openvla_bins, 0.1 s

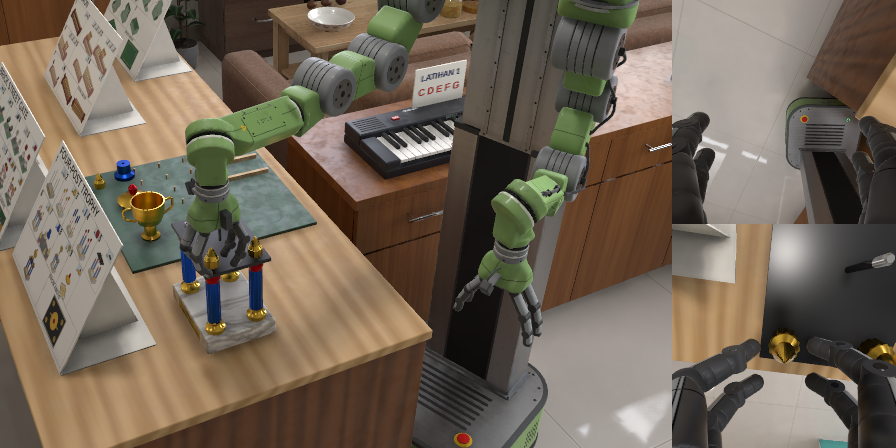R -224 69 1579, -4 81 58, 79 -33 52, 40, tips 18 -28 147, 18 28 146, -18 28 147, -18 -28 146. L 303 175 1589, -4 81 58, -78 -39 49, 126, tips 18 74 147, 18 -74 147, -18 -74 147, -18 74 147. Base. Camera 1956, 4 -82 -58

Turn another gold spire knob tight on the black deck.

130 128 130 129 104 111 82 128 128 128 128 128 128 128 128 128 128 128 128 128 128 128 128 128 128 255 128 128 128 128 128 128 128 128 128 128 128 128 128 128 128
